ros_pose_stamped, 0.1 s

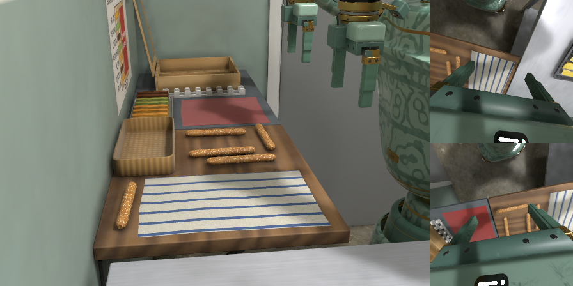R 402 -83 218, 0 0 -100, 0 100 0, 110. L 418 273 223, 0 0 -100, 0 100 0, 110. Base. Camera 747 999 448, -11 -91 -39, -99 13 -2
right_pose: {position: {x: 0.4022, y: -0.0834, z: 0.2177}, orientation: {x: 0.000, y: -1.000, z: 0.000, w: 0.001}}
right_gripper: {position: 0.1100}
left_pose: {position: {x: 0.4178, y: 0.2730, z: 0.2229}, orientation: {x: -0.001, y: 1.000, z: 0.000, w: 0.000}}
left_gripper: {position: 0.1100}
base: {forward: 0.0000, left: 0.0000, turn_left: 0.000}

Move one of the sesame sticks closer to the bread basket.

right_pose: {position: {x: 0.4026, y: -0.0833, z: 0.2176}, orientation: {x: 0.000, y: -1.000, z: 0.000, w: 0.001}}
left_pose: {position: {x: 0.4182, y: 0.2730, z: 0.2227}, orientation: {x: -0.001, y: 1.000, z: 0.000, w: 0.000}}
base: {forward: 0.0161, left: 0.0007, turn_left: 0.024}
